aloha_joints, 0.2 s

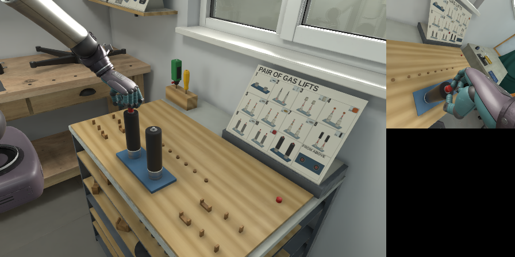R joints 9 12 34 121 124 -53 -69, 450 46 221, 0 1 -100, 65 -76 -1, 10, tips 17 29 106, 17 65 108, 7 44 74, -10 41 66, -21 39 59. Torso joints 719. Base. Camera 101 -680 629, 57 64 -52, 77 -64 5
[0.161, 0.215, 0.593, 2.104, 2.158, -0.924, -1.212, 0.11, 0.017, 0.029, 0.106, 0.017, 0.065, 0.108, 0.007, 0.044, 0.074, -0.010, 0.041, 0.066, -0.021, 0.039, 0.059, 0.719, 0.000, 0.000, 0.000]

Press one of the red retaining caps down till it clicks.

[0.149, 0.212, 0.599, 2.113, 2.160, -0.931, -1.195, 0.11, 0.017, 0.029, 0.106, 0.017, 0.065, 0.108, 0.006, 0.043, 0.074, -0.010, 0.040, 0.065, -0.021, 0.039, 0.060, 0.719, 0.000, 0.000, 0.000]
